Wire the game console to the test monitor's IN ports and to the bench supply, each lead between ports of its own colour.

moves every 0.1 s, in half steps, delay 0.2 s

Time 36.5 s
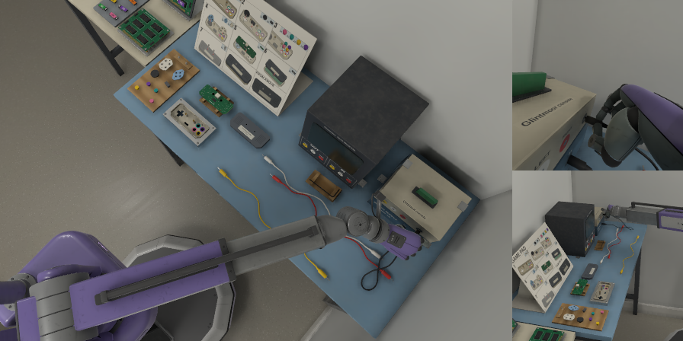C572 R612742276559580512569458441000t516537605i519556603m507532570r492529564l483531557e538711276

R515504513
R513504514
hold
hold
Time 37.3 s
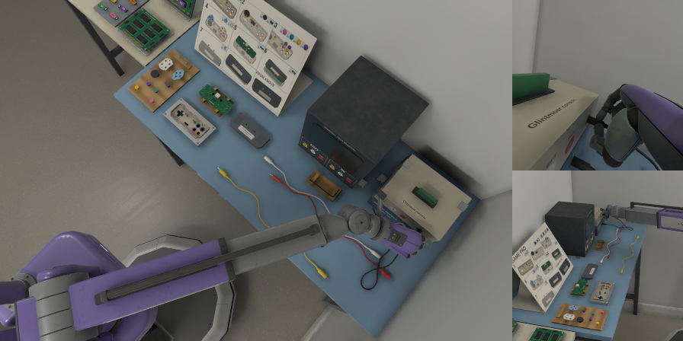C572 R612742277559580512569458442000t514538604i519556603m507532570r492529564l483531557e538711276

hold
R500500502
R498500500
R498498498
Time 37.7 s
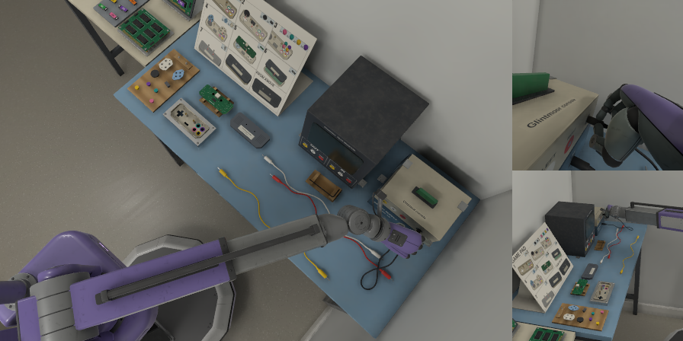C572 R612742277559580512569458442000t515538604i519556603m507532570r492529564l483531557e538711276

Rt505519487i504483487
R500498500t501507496i501494496
Rt499500500i500501500r501500500l501500500
Rt500499500r500500499l501500500
R500500500t500499500i500501500r499500500l499500500
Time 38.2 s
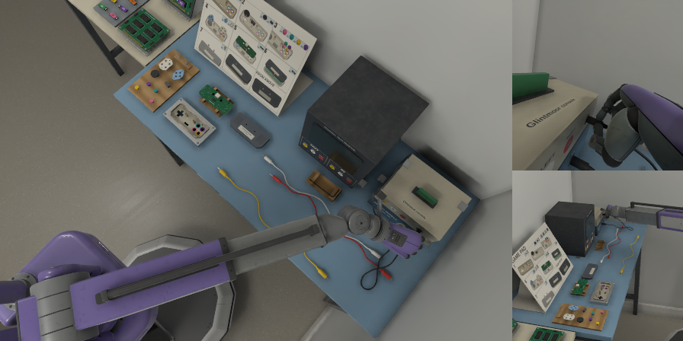C572 R612742277559580512569458442000t514537605i519558603m507532570r493529564l483531556e538711276

Rt500498500i500501500r499500500l499500500
Rt500496500i499503501
R500500500t501492499i499508501m500501505r500500503l501500502
Rt502492501i498509502m499502510r500499506l501500508
R500498500t502497500i499506501m499502511r500501509l501501510
Rt502500500i500501501m500501505l500501506
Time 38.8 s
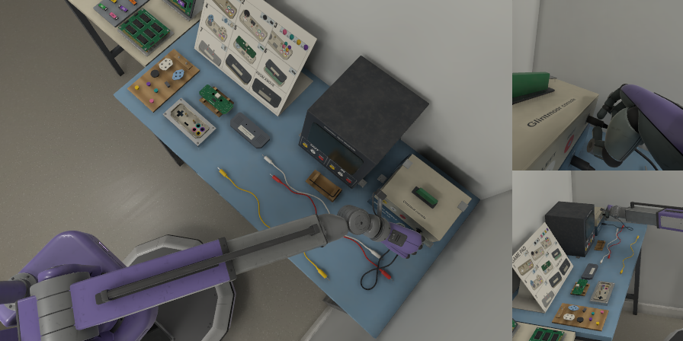C572 R612742277559580512569458442004t515530604i518565605m507533575r492529567l482530559e538711276

Rt501502499i500499500m500501503r499501505
R496496498m500501503r499501503l500501502
R494492498r499501504l500501506
R488484494m500501503
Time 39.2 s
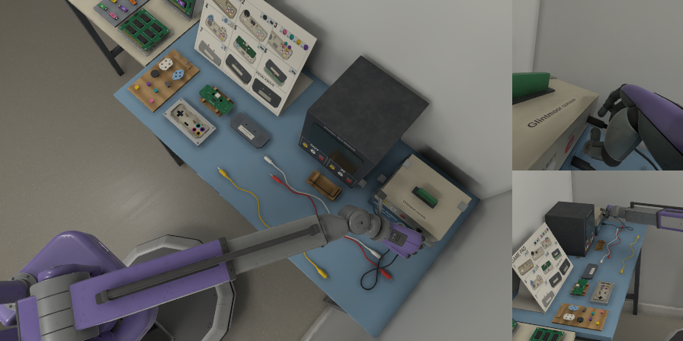C572 R612742277559580512569458442005t517530604i518566605m507534581r491530574l482531565e538711276

R480476493m500501503r500501502
R469466485m500501503
R461454477m500501503
R457452470502502502500t501498500i500501500
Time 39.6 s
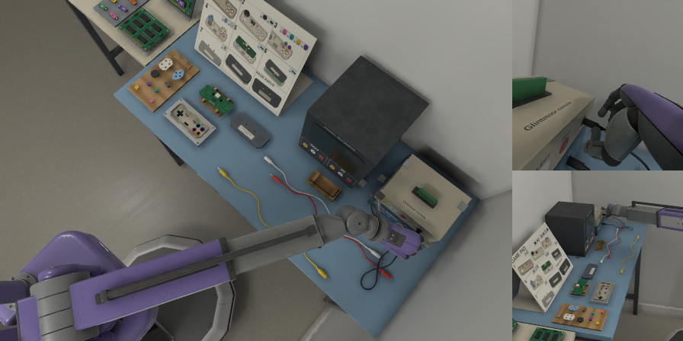C572 R608738275559580512569458442005t517530604i518566605m507535585r491531578l482532570e534707274

R457460468506508502500
R463476471512514504500t500498500
R471492479516520505500t500499500
R479508485520526505500
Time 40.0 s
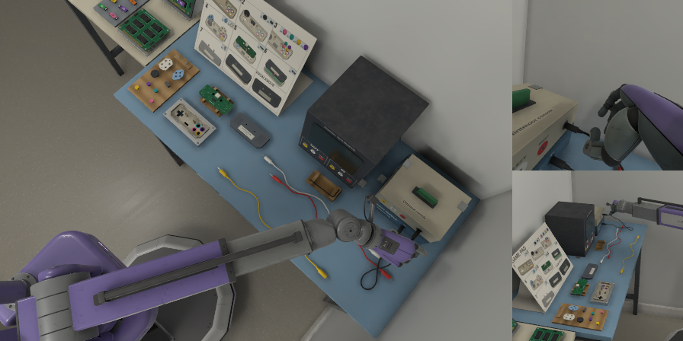C572 R600730269558580513567461437008t518529604i518567605m507536587r491531578l482532570e527700270

R486516489522530505500
R486520489522532507500
R486520491522532507500
R486520491520534507500
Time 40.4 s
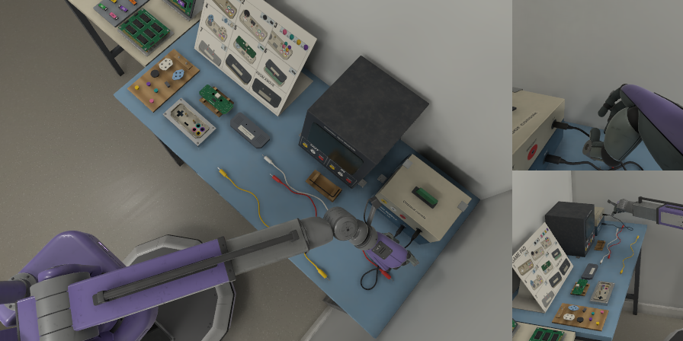C572 R597733267558581514554474420008t518528604i518567605m507536587r491531578l482532570e527699272

R486520491520534505500
R488520488520536505500
R486520489518536505500
R486520491518536505500
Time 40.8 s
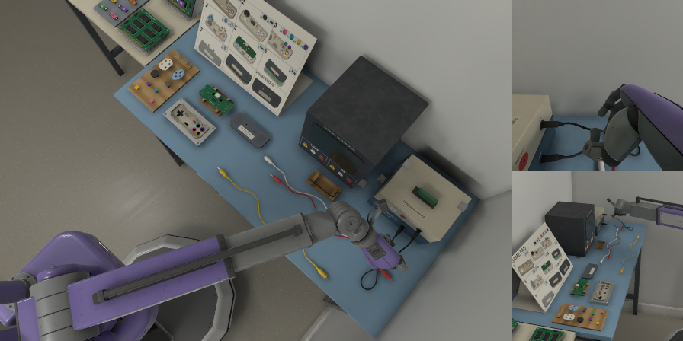C572 R594737265558581512535489407008t518528604i518567605m507536587r491531578l482532570e529700275

R486520491516536505500
R488520490514536505500
R488520490514536505500
R486520491512538506500
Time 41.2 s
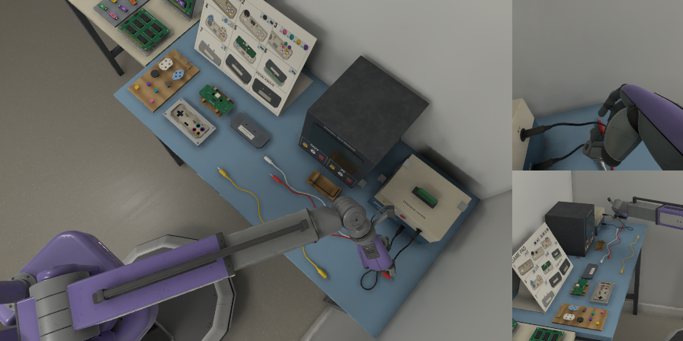C572 R592742263557582507511501401008t518528604i518567605m507536587r491531578l482532570e533700278

R486518491512538506500
R488518490510538504500
R488520488508540504500
R488520490506540506500
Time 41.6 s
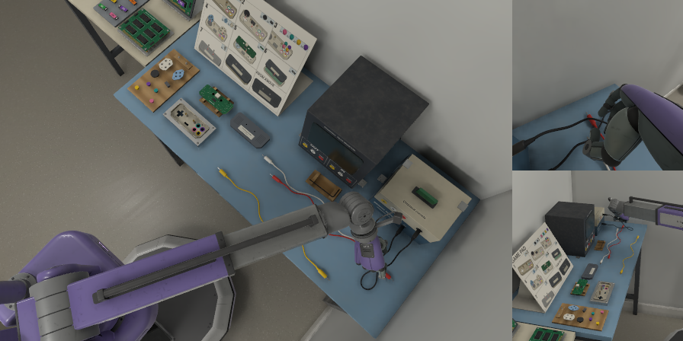C572 R589746261556583499484509402008t518528604i518567605m507536587r491531578l482532570e539701280

R486520491506538506500
R488518490504536506500
R490516490502534504500
R492512494502528504500
